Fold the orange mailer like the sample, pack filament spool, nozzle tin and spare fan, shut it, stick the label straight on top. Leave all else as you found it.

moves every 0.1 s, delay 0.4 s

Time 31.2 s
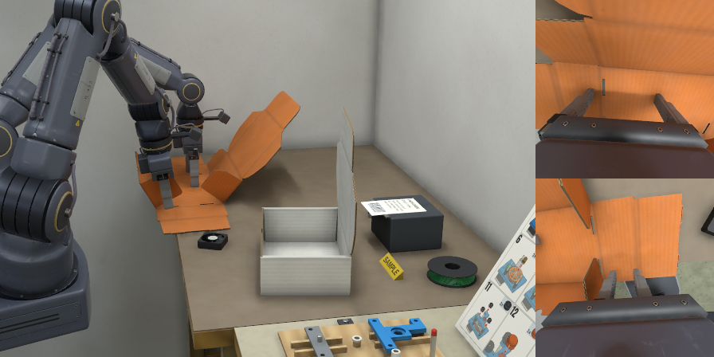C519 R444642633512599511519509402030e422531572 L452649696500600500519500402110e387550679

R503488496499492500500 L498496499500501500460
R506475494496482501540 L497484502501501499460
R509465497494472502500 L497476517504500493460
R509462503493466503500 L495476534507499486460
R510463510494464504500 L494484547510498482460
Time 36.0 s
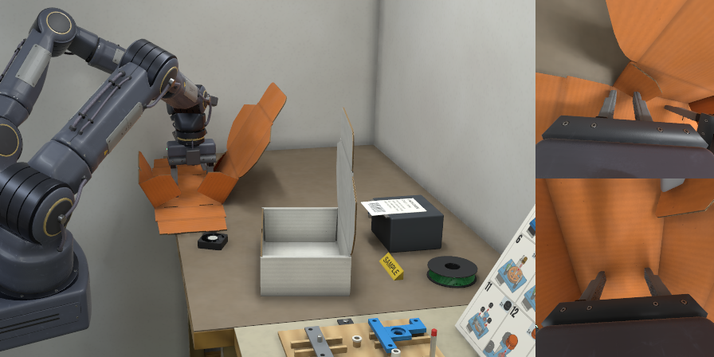C519 R455649667500600500598500519070e443560596 L463645702541589479529466411030e373555691

L486490529509505498500
L494497533512502497500
L494502535515499499500
L476505532518499509500
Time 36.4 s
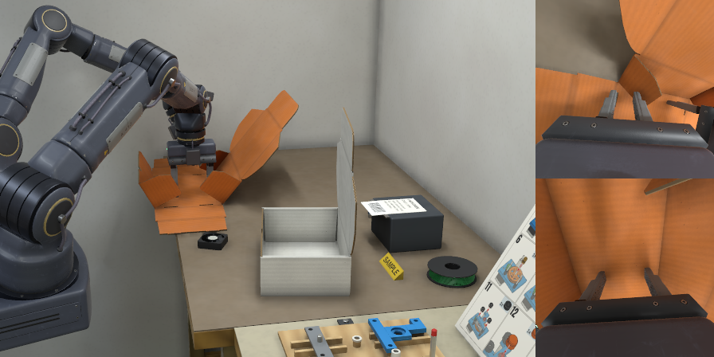C519 R455649667500600500598500519070e443560596 L458641706540589480527468409030e370554691

L454505528520501518500
L441503524518502520500
L438503518515501518500
L439503507510501512500
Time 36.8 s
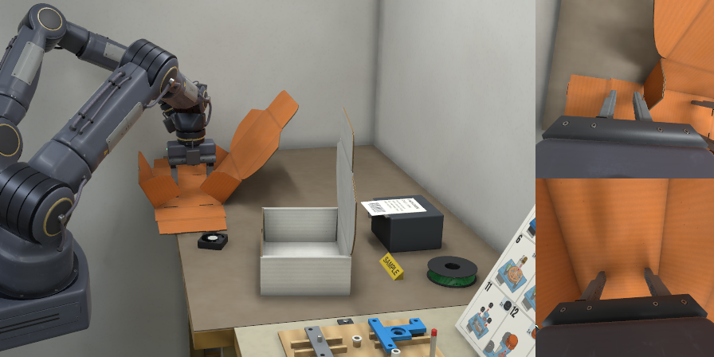C519 R455649667500600500598500519070e443560596 L454641720541591496524485404030e367553691

L442503495503500505500
L446504485496500501500
L456506478489501500500
L477507473483503500500
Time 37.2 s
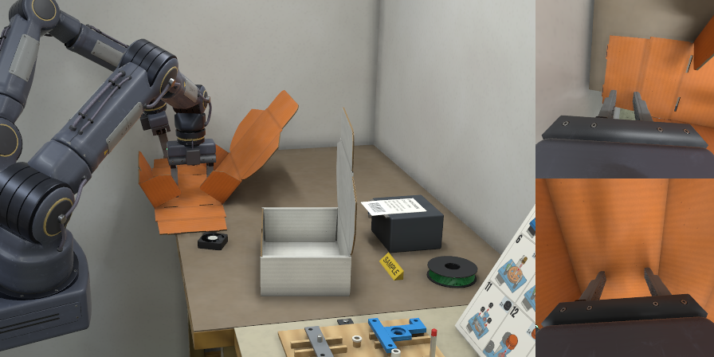C519 R455649667500600500598500519070e443560596 L429643730516597519522515404030e366544683

L499506472480504499500
L520504482487502499500
L532501495
L538494499499500500500
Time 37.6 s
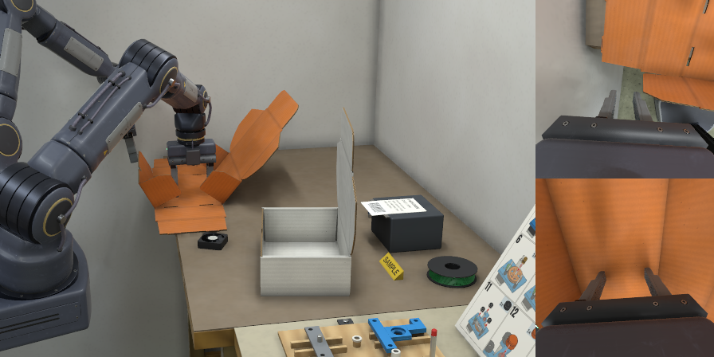C519 R455649667500600500598500519070e443561596 L409645723514598510521507402030e354539678

L539486496
L535484482
L529486468
L516493462
